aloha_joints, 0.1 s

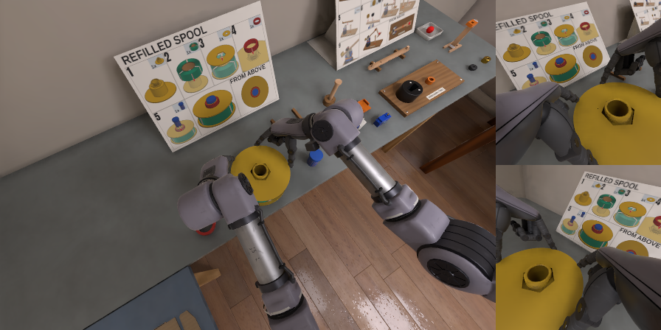R joints 41 -13 59 15 -68 -7, 674 -47 62, -12 33 -94, 95 31 -1, 72, tips 13 -14 122, 26 103 125, 5 44 68, -12 41 60, -27 39 55. L joints 37 -10 67 15 -70 -2, 666 90 61, -9 -34 -93, -98 21 1, 70, tips 13 11 123, 26 -104 125, 5 -43 68, -12 -41 61, -27 -39 55. Torso joints 545. Base. Camera 457 166 646, 35 -20 -92, -52 -86 -1
[0.648, -0.177, 1.169, 0.255, -1.223, -0.041, 0.73, 0.013, 0.011, 0.123, 0.026, -0.104, 0.125, 0.005, -0.043, 0.068, -0.012, -0.041, 0.061, -0.027, -0.039, 0.055, 0.720, -0.231, 1.033, 0.260, -1.184, -0.114, 0.75, 0.013, -0.014, 0.122, 0.026, 0.103, 0.125, 0.005, 0.044, 0.068, -0.012, 0.041, 0.060, -0.027, 0.039, 0.055, 0.545, 0.000, 0.000, 0.000]

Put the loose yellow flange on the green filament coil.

[0.650, -0.179, 1.157, 0.257, -1.213, -0.040, 0.57, 0.017, 0.002, 0.125, 0.025, -0.100, 0.126, 0.005, -0.043, 0.068, -0.011, -0.041, 0.061, -0.027, -0.039, 0.055, 0.722, -0.235, 1.022, 0.261, -1.175, -0.115, 0.60, 0.016, -0.007, 0.124, 0.025, 0.098, 0.126, 0.005, 0.044, 0.068, -0.012, 0.041, 0.060, -0.027, 0.038, 0.055, 0.545, 0.000, 0.000, 0.000]
